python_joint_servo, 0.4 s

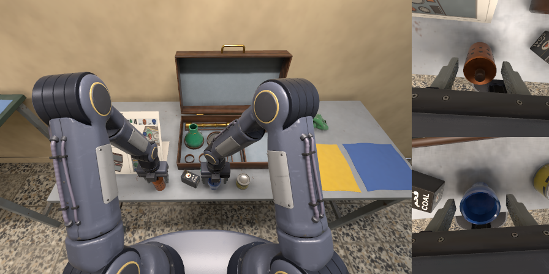R joints -27 56 -6 109 -32 26 53, 394 -37 60, -1 0 -100, 0 -100 0, 79. L joints -13 46 -21 117 -16 18 14, 397 205 62, 0 0 -100, 0 -100 0, 67. Torso joints 593. Base. Head 0 52. Camera 49 1 800, 62 0 -79, 0 -100 0
right.servo_j([-0.471, 0.981, -0.105, 1.910, -0.552, 0.459, 0.928])
right.gripper.move(0.079)
left.servo_j([-0.232, 0.810, -0.367, 2.046, -0.281, 0.320, 0.244])
left.gripper.move(0.067)
torso.move(0.593)
base.move(0.000, 0.000, 0.000)
head.move(0.000, 0.901)

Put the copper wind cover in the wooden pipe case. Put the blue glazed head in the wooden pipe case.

right.servo_j([-0.477, 0.985, -0.112, 1.913, -0.559, 0.447, 0.930])
left.servo_j([-0.231, 0.819, -0.366, 2.045, -0.280, 0.313, 0.246])
